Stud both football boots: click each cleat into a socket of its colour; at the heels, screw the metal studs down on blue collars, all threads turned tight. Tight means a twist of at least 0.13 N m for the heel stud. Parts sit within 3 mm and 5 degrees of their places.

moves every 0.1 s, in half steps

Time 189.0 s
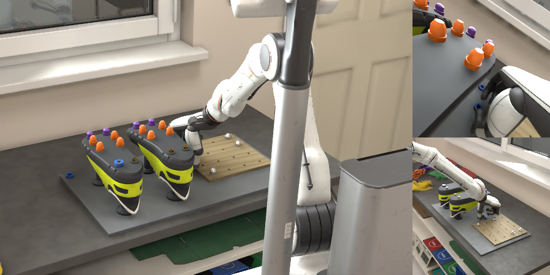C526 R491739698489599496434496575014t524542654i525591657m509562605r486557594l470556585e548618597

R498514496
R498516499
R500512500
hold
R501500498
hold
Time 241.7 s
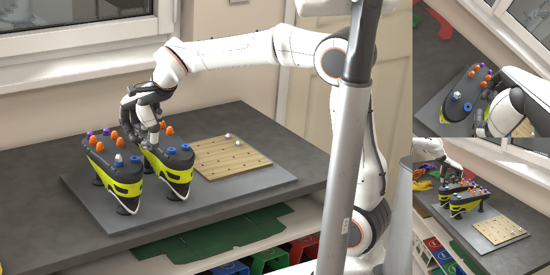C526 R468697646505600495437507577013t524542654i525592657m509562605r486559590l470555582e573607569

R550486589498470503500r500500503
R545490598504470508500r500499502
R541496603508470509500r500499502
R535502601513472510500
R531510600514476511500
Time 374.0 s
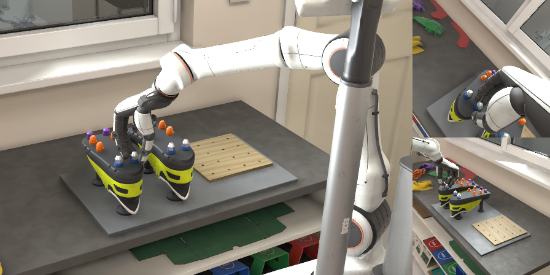C526 R464699637502600499421502561026t522543676i533590678m509590678r486557594l470555584e576606566

R502498504500456503500
R502498504499456504500
R502496504499464504500
hold
hold
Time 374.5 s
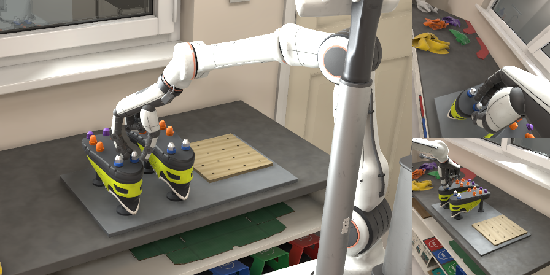C526 R464699637500600499405501532026t522543676i533590678m509590678r486557594l470555584e575607569

R501498498
hold
Rt500504500i500496500m500495500
hold
Rt500504500i500496500m500495500
Rt500504500i500496500m500499500
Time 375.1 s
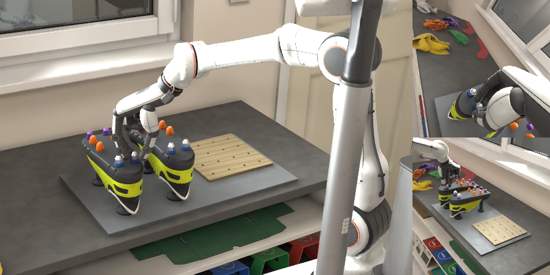C526 R464699637500600499405500532019t522546676i533586678m509587678r486557594l470555584e575607569

Rt500504500i500496500
Rt500504500i500495500
Rt499504500i500495500
Rt499504500i500501500
R504498498500510500500t500504499i499497499m499496499r500500499
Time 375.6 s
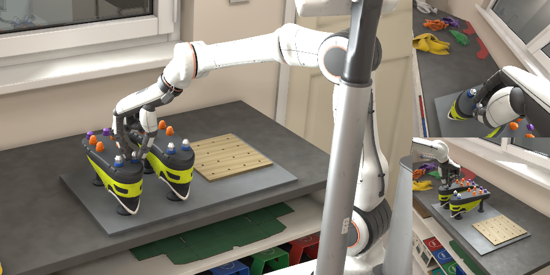C526 R464699637500600499405500532012t521551677i534582679m509587678r486557594l470555584e575607569

R504498498500526500500t502514495i498492497m499491496r500501496l500501497
R501498498500538500500t503524491i498486495m499486494r500500496l501501496
R501498498501544498500t504525490i498486495m499485493r500500496
R503498500501544498500t504525490i497486495m499484493r500500496l501501496
R501498498501544498500r500500496
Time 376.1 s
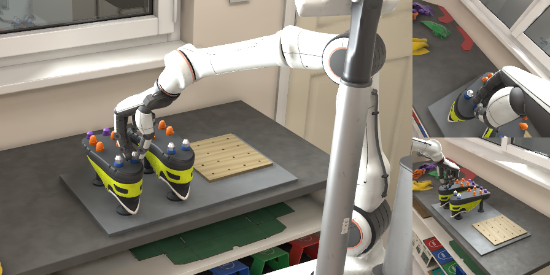C526 R464699637500600499421501562007t519554676i534579677m509586678r486557589l470557580e576606566

R503498500501546498500t506524491i497489496r500501496l501501497
R503498500501550498500t508518494i498492497m500486494r500501496l500501497
R504498501500554500500t510520493i498492497m500485494r500501496l500501497
R504498501498560499500t511523491i497490496m499483492r500501496l500501497
R503498502500572497500t513524491i497490496m498481492r499501497l500501497
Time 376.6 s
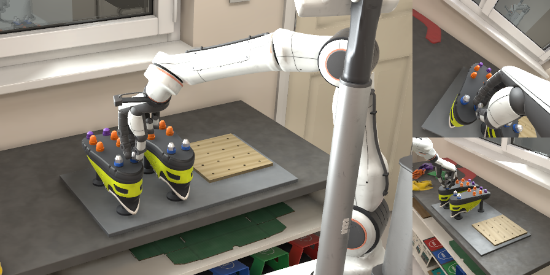C526 R463699636499600499459500591006t514556675i534577677m510588679r486558582l470558575e573607566

R505498504498586496500t515524491r499501497
R505498504498594496500t518524491i497493497m499480491r499502498
R508500503498596496500
R509506502498596496500t509522492i500500501m499476489r500502499
R510504503496592495500
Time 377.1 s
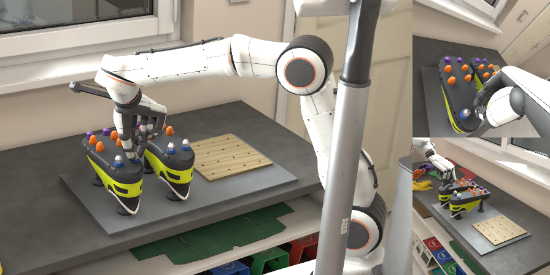C526 R461698637498600501539500592000t519559674i532568674m508589680r486560580l469559572e551614571

R512506501496562495500t510521492i500503501m499475488
R513506503497524498500t505521491i499500499m500481491
Rt505520492i499501500m500482492
Rt505515494i500503501m500484493
Rt504510497m500488496r500500501
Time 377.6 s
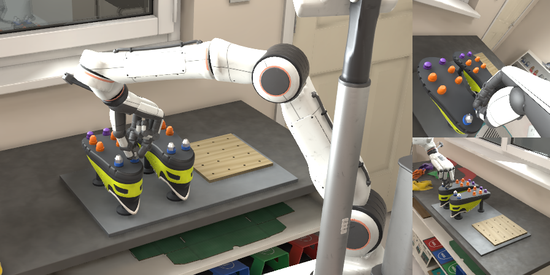C526 R461698637499600500562501578000t518559674i532566673m508588680r486561579l469559572e543619574

Rt502504499i500501501m500496499r500500501
R514504498t501500500i500501500m500501500r500500499
R514504498t501500500i500502500m500502500r500500499
R514500498t501499499i500503500m500502499
R514490498t501499500i501504501m500503500
R514480498t502494501i501510502m500505500r500500501l500499501
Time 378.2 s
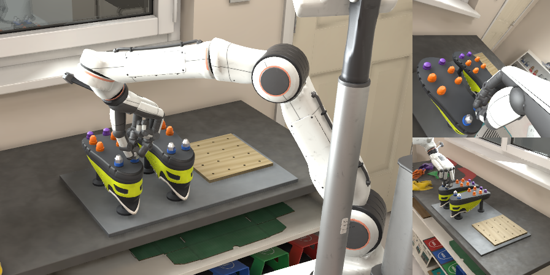C526 R461697637499600500562501578002t517555674i532567672m508590679r486561579l469559572e543619574

R514478495498494499500t503490501i502521504m500504499r500500505l501498505
R506484495498486499500t503490502i502523505m500500499r500498505l500498504
R501490496498478499500t502493501i501514503m501497499r500497509l501498508
R500494497498470499500i500504501l500499505
R500492497500466500500t501498500r499500505l500500504
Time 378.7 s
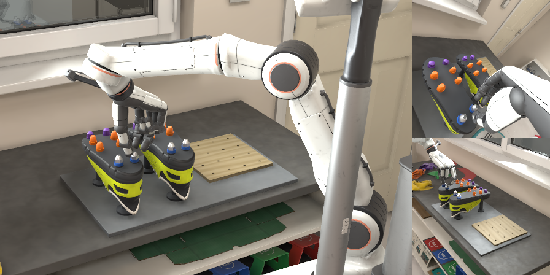C526 R463694637500600499549501587026t521544676i534591678m509591678r486557589l469556581e548616572

R499492494502464501500r500500503l501500502
R498492493500462503500r500500503l501500502
R496494495499462502500t500499501l501500502
R498494496500462500500i500500501r500500502l500499502
R498496496500462503500
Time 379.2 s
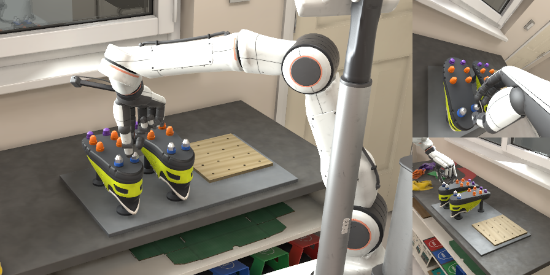C526 R461693636501600499516501599027t521543677i534590678m509591678r486558593l470556584e557611569

R498496496500462503500
R498496496500462503500
R496496495500462503500
R498496496500462503500
R498496496500464503500
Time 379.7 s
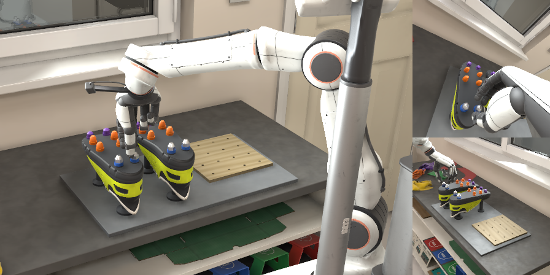C526 R460693635501600499480501598027t521543677i534590678m509591678r486558594l469555585e566608567

R496496495500464503500
R495498496502462501500
R497498498500462500500
R497498498499462502500
R498498499500462503500
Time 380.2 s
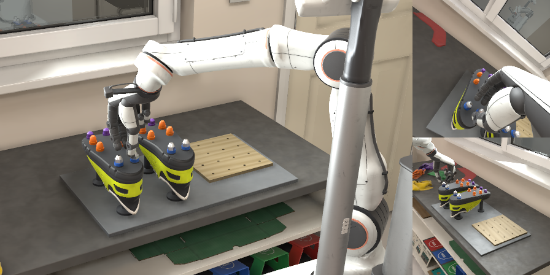C526 R458693633502600499447501585027t521543677i534590678m509591678r486558594l469555585e572607566

R497498498500462503500
R497500498499464502500
R497502498499462502500
R498500499499462502500
R497500498498464503500
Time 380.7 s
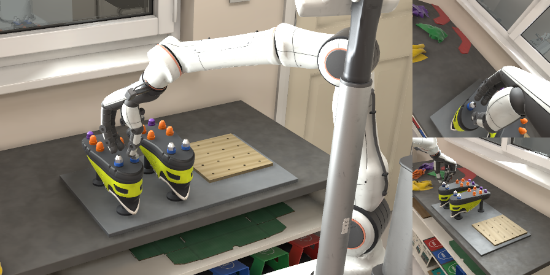C526 R457693633502600500420501560027t521543677i534590678m509591678r486558594l469555585e574607567

R497500498498464503500
R497502498500462503500
R498504496499462502500
R500504497499462502500
R498504499499462502500
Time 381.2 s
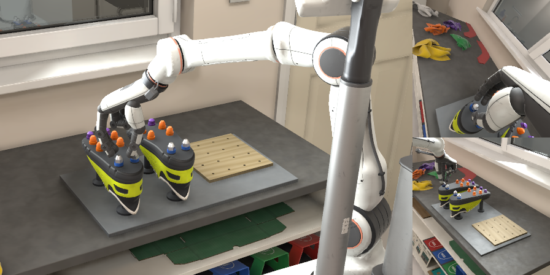C526 R455694632501600500404500529027t521543677i534590678m509591678r486558594l469555585e572607570

R498504499499464502500
R498506499497466500500
R502504501497472500500
R503506500499478502500
R503510500499488502500
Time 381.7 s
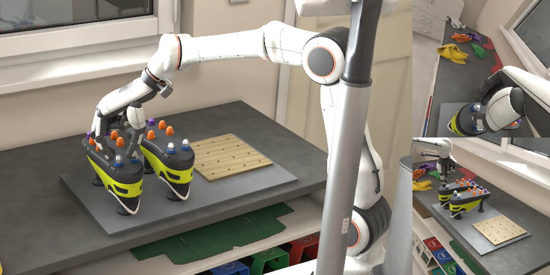C526 R454696632500600500400500500027t521543677i534590678m509591678r486558594l469555585e567609574

R503518500
R503514500
hold
hold
Rt500503500i500496500m500497500
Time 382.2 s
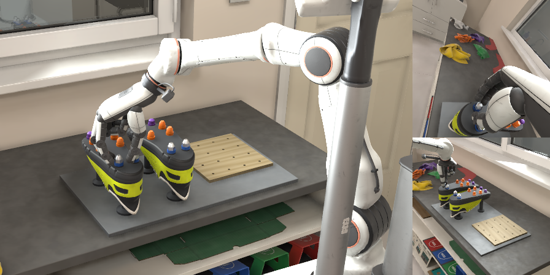C526 R455699632500600500400500498027t521543677i534590678m509591678r486558594l469555585e567609575

R503498500500502500500t500506500i500494500m500494500
R503498500500500500500t500506500i500493500m500494500
Rt500506500i500493500m500494500
Rt500505499i500498499m500499499
R504498498500502500500t500505500
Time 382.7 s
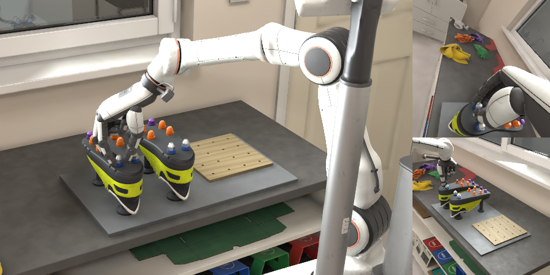C526 R454699632500600500400500498013t521550677i534584679m509585678r486558594l469555585e566609575

R504498498500500500500t501505498i499494498m500495498
R503496500500502500500t502515495i498488497m499489496r500500496l501501497
R503498500500522500500t503524491i497483495m499484494l501501496
R504498498500542500500t503528489m499484493r500500496
R504498498500548500500r500500496l501501496
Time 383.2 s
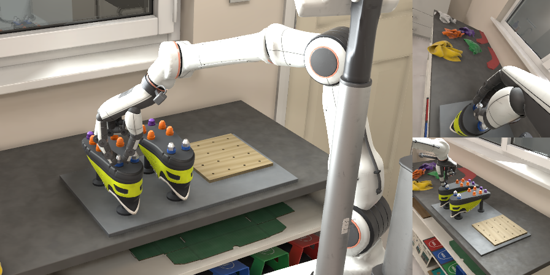C526 R454699631500600499402500519009t519552676i535580678m509584679r486557589l470556581e569608573

R504498498500546500500t505527490r500500496
R504498498501546498500t507527490m498483492r500500496l501501497
R504498498501546498500r500501496l500501497
R504498501501546498500
R504498501501546498500t511527490m499481492r499501496l500501497
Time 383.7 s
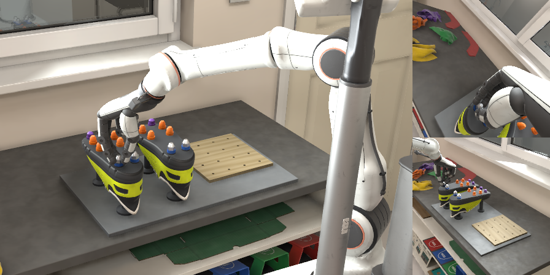C526 R454699631500600499418501558007t516554675i534578678m508585679r486558584l470558576e572607568

R506498499501546498500
R503496500501548498500t511525491r499501497l500501497
R503498500501548498500i496488496m500480491r500502498
R504498501501554498500
R504498501500568497500t513524491m499479490r500502499
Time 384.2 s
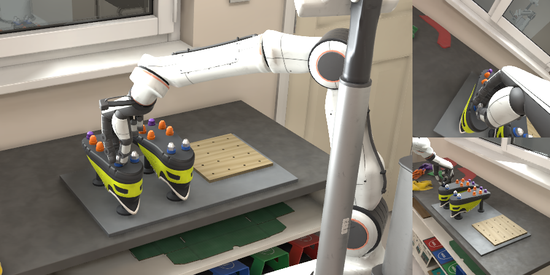C526 R454699631499600500454500589003t514556675i534575677m509587680r486560580l469559572e569608567

R503498502498582496500
R505498504498588496500t517524491i497493496m499477489
R508498503500592497500
R509498502498594496500t523523491i498497498m499479490
R510500503496592495500t525524491i499500500m498476489
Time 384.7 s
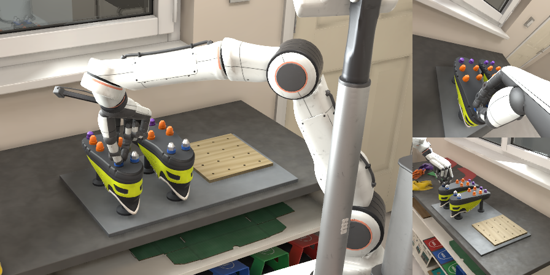C526 R452698631498600500532500595000t516559674i532568674m509589681r486561580l469559572e549615569

R510504503496588495500t519521492i500502501m497471485
R513504503497560498500t507520492i499499499m499479490
hold
R514510495496508499500
hold
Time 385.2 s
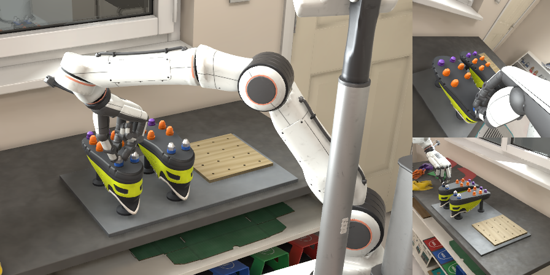C526 R452697632499600501562499579000t519558674i532567673m509585679r486561580l469559572e536623573

Rt504519493i499498500m499485494
Rt502508498i500499500m500494498
R514508495t501500500i500501500m500501500
R514506495t501499500i500502500m500502500
R512504497i500503500m500503500
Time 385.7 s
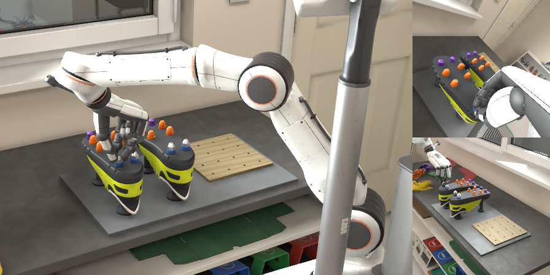C526 R452697632499600501562500578000t520556675i532568673m509585679r486561580l469559572e536623573

R514496495t500498499i500503500m500504500
R514484495t500496500i501507501m500507500r500500501l500500501
R514478495498496499500t501489501i501517503m500510500r500498506l500499502
R511478496498488499500i501521504m500504500r500498505l501497508
R506486499498480499500i500514503m500499499r500498509l501498505
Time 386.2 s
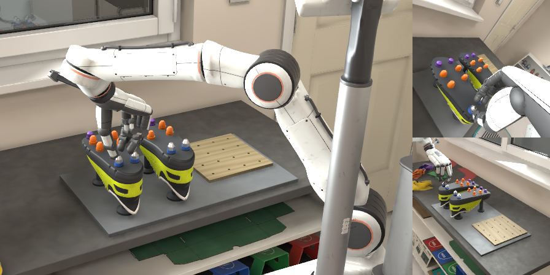C526 R454694631500600500559500580022t520546676i534585676m509594679r486559584l469557575e538622573

R510488503498472499500t501497501i500504501l501497505
R515486507499466502500r500499507l501498504
R521486509499462502500i500499500r500500503
R523488510500462500500r500500503l501500502
R523492510502462501500l500501502
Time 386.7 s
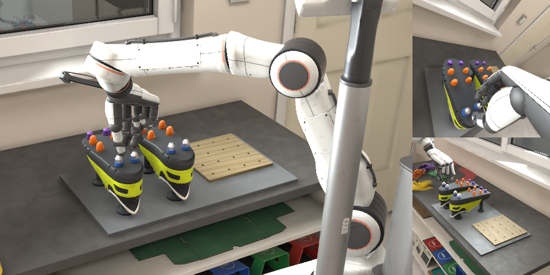C526 R458691634501600499531501595026t521543677i534589678m509591678r486558593l470554582e550614570

R523494510500462503500
R524494511500462503500l500501502
R524494511502464501500i500501500
R524496511502464501500
R524498511502462501500
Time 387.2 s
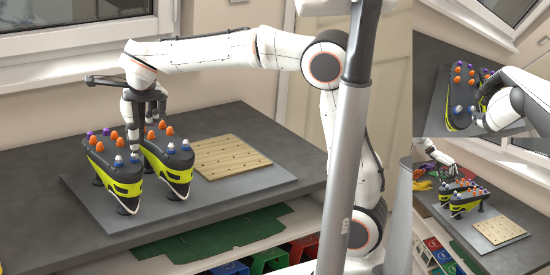C526 R464690637501600499492501600027t521543677i534590678m509591678r486558594l470556585e565609567

R523498513499462502500
R523498513499462502500
R525498514502462501500
R526498512502464501500
R523498513500464503500
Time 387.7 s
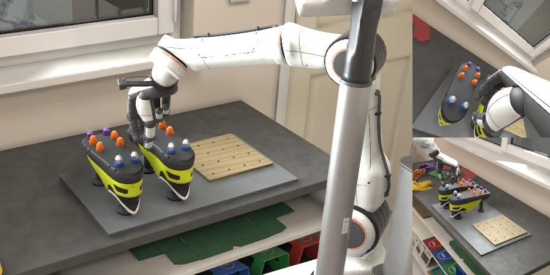C526 R470690640501600499457501590027t521543677i534590678m509591678r486558594l470556585e577606565

R523500513500462503500
R525500514500462503500
R525500514499464502500
R523502513500464500500
R523502513500462500500
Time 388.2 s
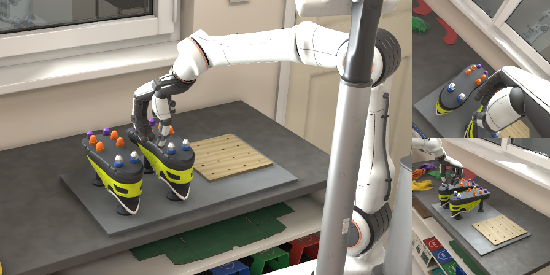C526 R475691644501600500428501569027t521543677i534590678m509591678r486558594l470556585e582605563

R525502514500462503500
R522502514500464503500
R523504513499464502500
R523504513500462500500
R523504513500462500500
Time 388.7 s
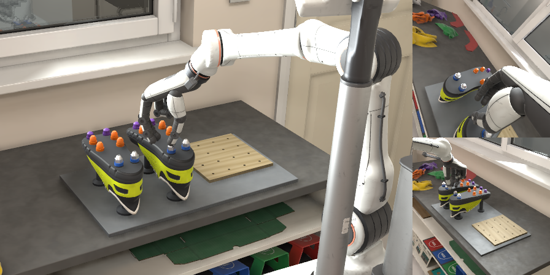C526 R481692647500600500408500540027t521543677i534590678m509591678r486558594l470556585e582606564

R520504513499462502500
R522506514499462502500
R521508512500462500500
R520508510498464499500
R517510508498470499500
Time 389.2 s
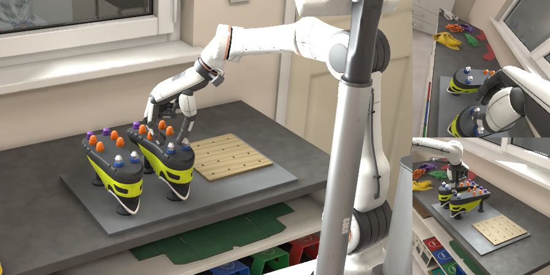C526 R486694651500600500400500506027t521543677i534590678m509591678r486558594l470556585e579607571

R511512506498478499500
R506516502500486500500
R504520501
R504516498
R503506500
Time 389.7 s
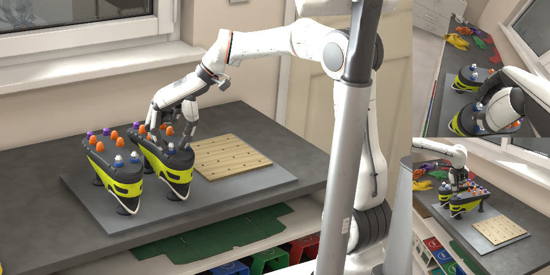C526 R487699651500600500400500498027t521543677i534590678m509591678r486558594l470556585e577607575

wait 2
Rt500502500m500499500
R501498498500502500500t500505500i500496500m500495500
hold
R501498498500500500500t500505500i500496500m500495500
Rt500504500i500496500m500495500
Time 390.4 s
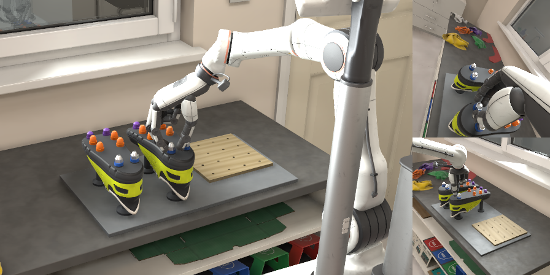C526 R487699651500600500400500498017t521548677i534587678m509586678r486558594l470556585e577607575

Rt500504500i500496500m499500500
Rt500504500i500496500m500501500
R503498500500502500500t500499500i500496501
R503498500500520500500t501505498i499498499m500496499l500500499
R503500500500540500500t502516495i498493497m499491497r500500496l501500497
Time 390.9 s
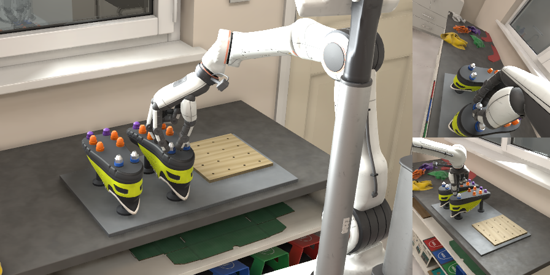C526 R486699651500600499400500504013t521550677i534583679m509586678r486558594l470556585e577607574

R502498497500548500500t502525491i498490495m499487495l501501496
R502498497500550500500t503527490i498488495m499487494r500500496l501501496
R503498500500548500500m500486494r500500496l501501496
R504498498503548500500r500500496
R504498498503546500500r499501496l500501497
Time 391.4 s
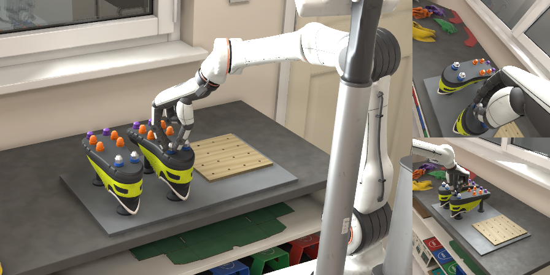C526 R486699651500600499412500548009t521554676i534581677m509585678r486558587l470557578e583606564

R503498500501544498500m499485493r499501496l500501497
R503498500498542499500
R503498500500542500500r500501496l500501497
R504498498501542498500
R504498498500544497500r500501497l500501497
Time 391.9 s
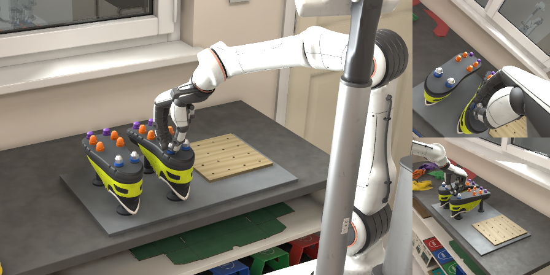C526 R486699651499600499438500579009t521554676i534582677m509586678r486559582l469559574e585605561

R503498500498548499500t503524491r500502498
R503498500498550499500
R503498500500550497500
R503498500500562497500
R503498500500578497500
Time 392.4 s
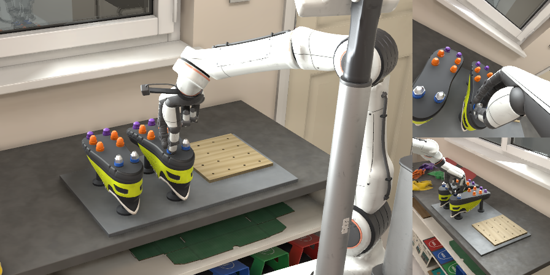C526 R486699651499600499483501598008t521554676i534581677m509586678r486560580l469559572e580606564

R504498501500590497500
R504498501500596497500
R504498501497598498500
R506498502497598498500t508524491m499483493r499501499
R508498499497598498500t512525491i497493498m498484493
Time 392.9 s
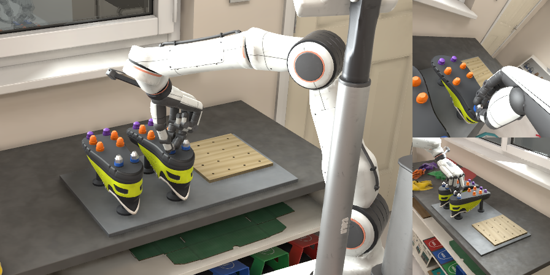C526 R484698652499600501563500577005t514555675i533575675m512586679r486561580l469559572e558612574

R511504496496602499500t514525491i499497500m496483492
R508512496494592501500t506525490i499494498m497485493
R506512495493552499500m499488495
hold
Rt508525491i498496499m499487495
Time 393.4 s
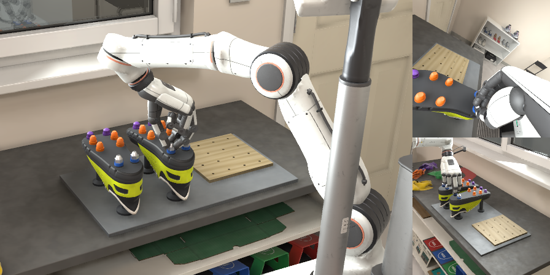C526 R485697652500600502596500528000t516556675i533573675m509582677r485561579l469559572e543621584

hold
Rt505516494i499498499m499491496
R508512493494502501500t501504499i500500499m500498499
Rt500499500i500501500m500501500
Rt500499500i500502500m501502500
R506510492497494500500t501499499i500503500m500503500
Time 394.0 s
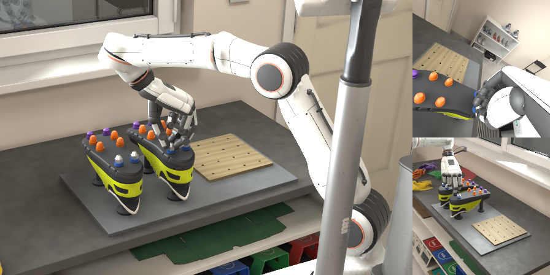C526 R485697652500600501596500528003t515554675i533572674m509583677r485561579l469559572e543621585

R506510492497476500500t501498500i501505501m500504500
R506510489497454500500t502492500i501512502m500508500r500499502l500499502
R507508491497430500500t505489501i502517504r501495505l501496504
R506506492498414499500t506490501i502520505m500503500r500497508l500499506
R505506496498406499500t503496501i501520505m501503501r500499505l501499504
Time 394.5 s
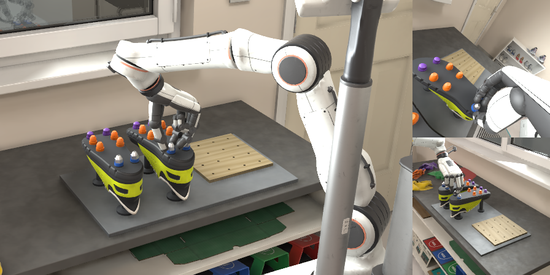C526 R486698650500600500573500569023t520543676i535588677m508586675r486557584l469556576e555613576

R500506503499402502500t501500501i498507502m502505503r500500503l501499508
R497508508498402503500i498497500m502508504r500500503
R500512503498404503500i499493499m502509504
R506504499499408504500m501507503r500500503
R505496496499414504500m500502501r500500503
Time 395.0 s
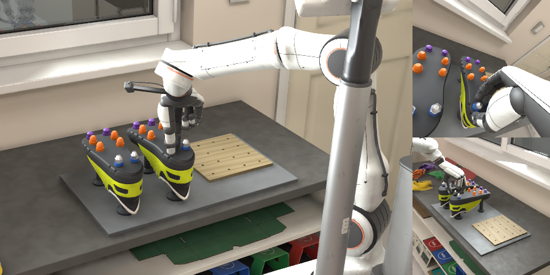C526 R486699651502600499495501600028t521543677i533591678m510593679r486557590l469555584e577606566

R504494498501428506500m499498499r500500503l501500501
R503496500501442506500m499497498r500500503
R504498501502448504500
R503496502502456504500m500499500
R503496502502476504500
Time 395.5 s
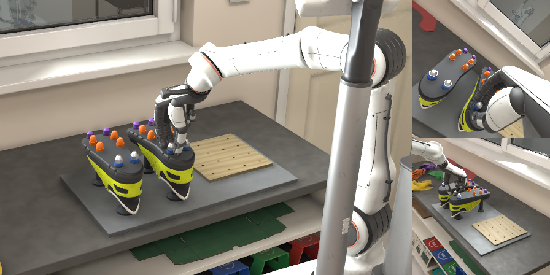C526 R486699650501600499444501583027t521543677i534590678m509591678r486557594l470555585e584605562

R502496501500492503500
hold
hold
hold
Rt500501500m500498500
R502498501500502500500t500505500i500496500m500494500
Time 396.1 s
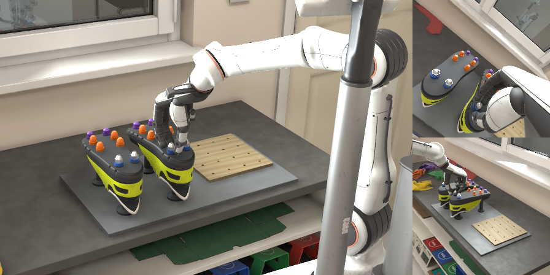C526 R486699651500600499441501581026t521543677i534590678m509590678r486557594l470555585e585605561

Rt500505500
R500500500t500505500i500496500m500494500
Rt500505500i500496500m500499499
Rt500505500i500496500m500500499
Rt500505500i500496500
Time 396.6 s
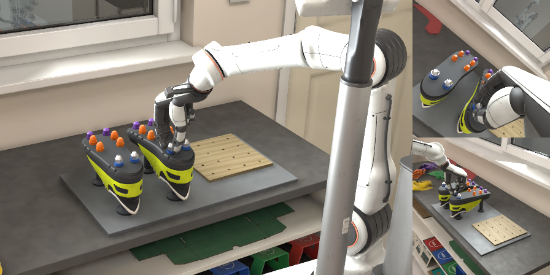C526 R486699651500600499441501581014t521550677i534584678m509586678r486557594l470555585e584605562

R501498498500502500500t500504498i500498499m500497499
R501500498500518500500t501514495i499494498m500491497r500500497l500501497
R501500498500536500500t502519493i498491497m499489496r500500496l501500496
R501498498500552500500t502520493i498491497m499489496r500500496l501501496
R501498498500560500500t504521492i498490496m499487494r500500496l501501496
